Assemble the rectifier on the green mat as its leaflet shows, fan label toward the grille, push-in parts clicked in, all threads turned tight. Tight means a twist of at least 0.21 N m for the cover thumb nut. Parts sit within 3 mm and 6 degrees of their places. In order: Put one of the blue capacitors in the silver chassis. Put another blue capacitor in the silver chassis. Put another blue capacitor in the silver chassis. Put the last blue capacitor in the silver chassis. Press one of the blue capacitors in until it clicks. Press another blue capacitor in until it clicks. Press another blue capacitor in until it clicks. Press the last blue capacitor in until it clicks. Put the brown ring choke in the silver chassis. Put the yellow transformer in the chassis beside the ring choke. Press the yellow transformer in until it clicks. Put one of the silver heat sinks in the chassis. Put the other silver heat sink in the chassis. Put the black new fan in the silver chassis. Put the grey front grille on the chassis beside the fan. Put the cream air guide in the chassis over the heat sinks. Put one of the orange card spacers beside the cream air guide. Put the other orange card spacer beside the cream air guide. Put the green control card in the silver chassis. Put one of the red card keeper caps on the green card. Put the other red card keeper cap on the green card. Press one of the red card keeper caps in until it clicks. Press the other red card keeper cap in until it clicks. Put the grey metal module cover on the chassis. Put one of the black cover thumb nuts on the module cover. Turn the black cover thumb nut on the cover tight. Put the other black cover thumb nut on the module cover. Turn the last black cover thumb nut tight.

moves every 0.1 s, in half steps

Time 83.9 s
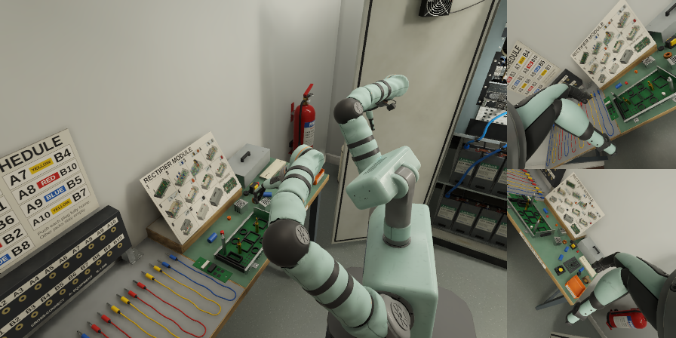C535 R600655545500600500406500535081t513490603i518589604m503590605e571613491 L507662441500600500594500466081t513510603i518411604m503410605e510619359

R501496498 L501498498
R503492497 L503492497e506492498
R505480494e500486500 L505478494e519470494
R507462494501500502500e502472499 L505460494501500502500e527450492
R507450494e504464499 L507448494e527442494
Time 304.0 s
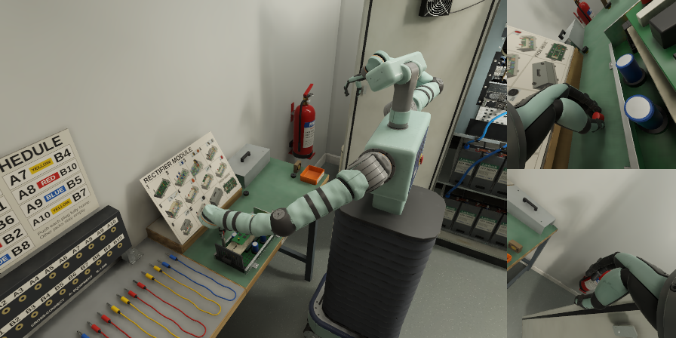C535 R614656631500600500426500568039t513514605i520564606m505565605e699642612 L456745492499600500496500400010t512475605i521452606m506453606e516681439

Lt501489496i499503498m499504497
Lt501490497
L502492499t500490497i499505498m500505498
L505470496t500491498
L509446489
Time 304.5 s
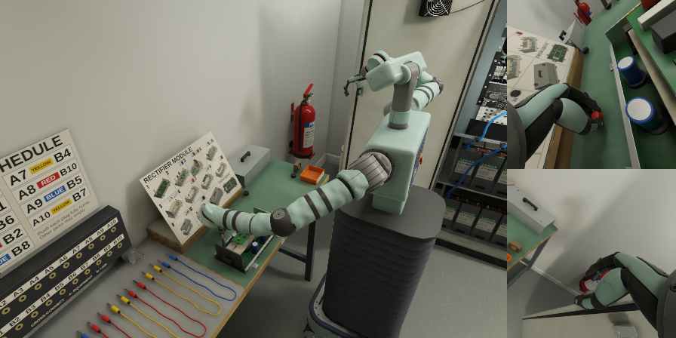C535 R614656631500600500426500568039t513514605i520564606m505565605e699642612 L457743492499600500496500400008t513473604i520452605m505453606e516680437

L523428466e508454435
L541422440e522442410
L554430422e538440401
L561442416501500498500
L558454421
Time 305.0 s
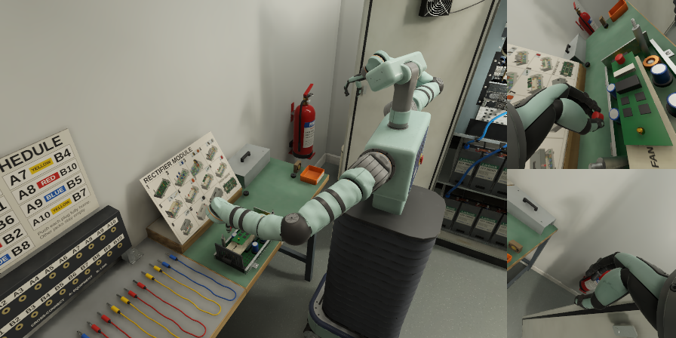C535 R614656631500600500426500568039t513514605i520564606m505565605e699642611 L468725476498600500497500400008t513473605i520452605m505453606e524665414

L549464432
L535484450
L522500469
L510502485
L503500495
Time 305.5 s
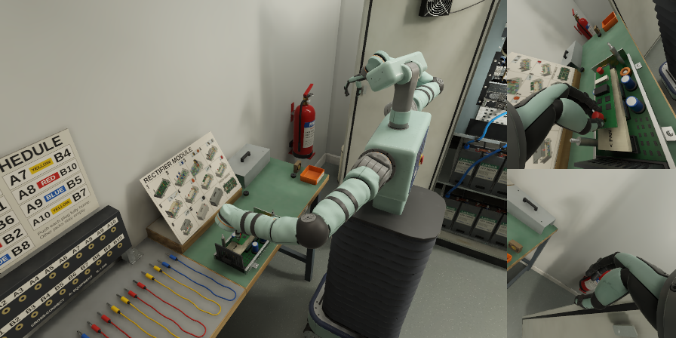C535 R614656631500600500426500568039t513514605i520564606m505565605e699642612 L476721465499600500497500400008t513473605i520452605m505453606e531657404

L502498499
hold
hold
L502500499501500502500
L500502500
L500504500
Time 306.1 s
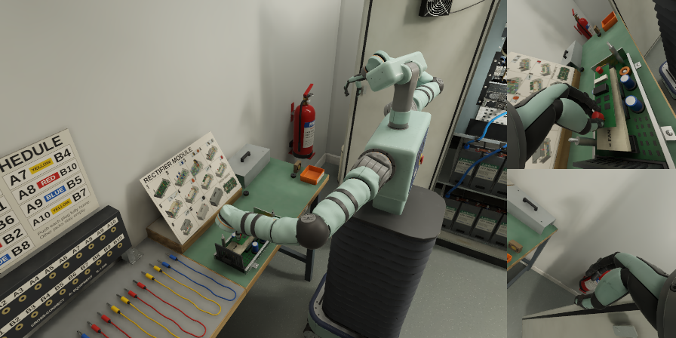C535 R614656631500600500426500568039t513514605i520564606m505565605e699642612 L476722465499600500497500400008t513473605i520452605m505453606e531657404

L500504500
L502506499
L502506499
L502506499
L502508499
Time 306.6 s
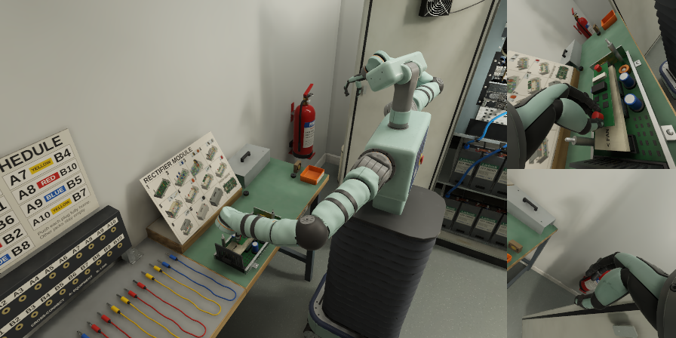C535 R614656631500600500426500568039t513514605i520564606m505565605e699642612 L476724465499600500497500400008t513473605i520452605m505453606e531659405

hold
hold
Lt499491497i499504499
L504498499
hold
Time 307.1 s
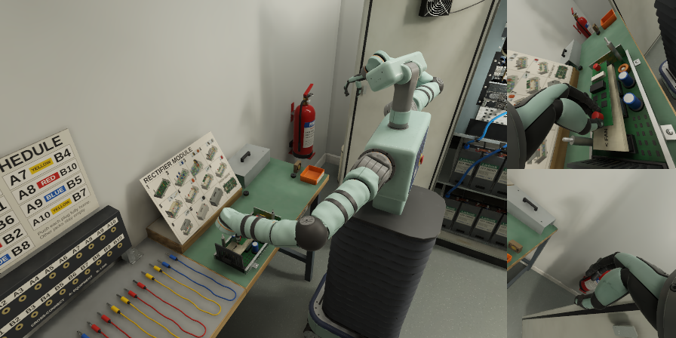C535 R614656631500600500426500568039t513514605i520564606m505565605e699642612 L476725465499600500497500400008t512473605i520452605m505453606e531659405

Lt500493498i499503499m500504498
Lt500498500i500501500m500501500
Lt501500500i500499500m500499500
Lt501501500i500498500m500499500
Lt500502500i500498500m500498500
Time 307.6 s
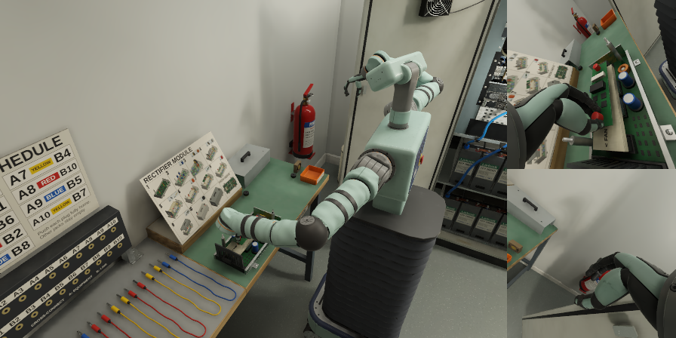C535 R614656631500600500426500568039t513514605i520564606m505565605e699642612 L476725465499600500497500400011t512474605i520451606m506451606e531659405

Lt500502500i500497500m500498500
Lt500505500i500494500m500493500
Lt501507500i500491500m500487499
Lt501505500m500491499
hold
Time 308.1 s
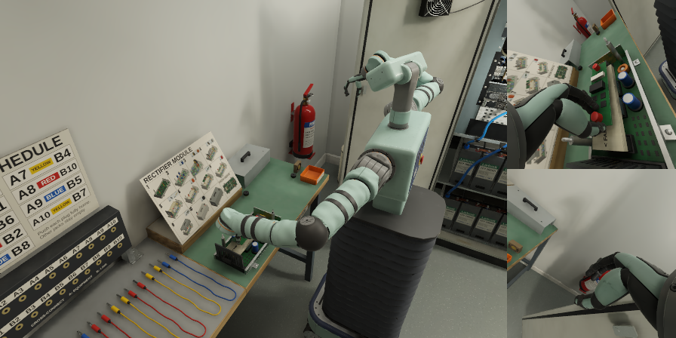C535 R614656631500600500426500568039t513514605i520564606m505565605e699642612 L476725465499600500497500400027t513481605i521442606m506440605e531659405

L500496500
hold
L502492499m500501500
L502474499
L502458499498500499500
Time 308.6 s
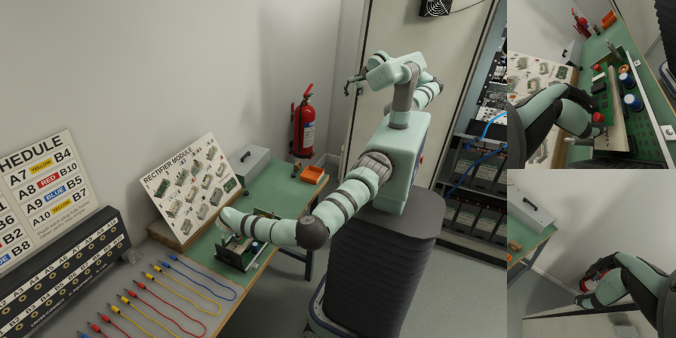C535 R614656631500600500426500568039t513514605i520564606m505565605e699642612 L476723465499600500497500400029t513482605i521440606m506440605e531658404

L502464501496500499500
L501482502496500499500
L500492500496500499500
hold
L502498499
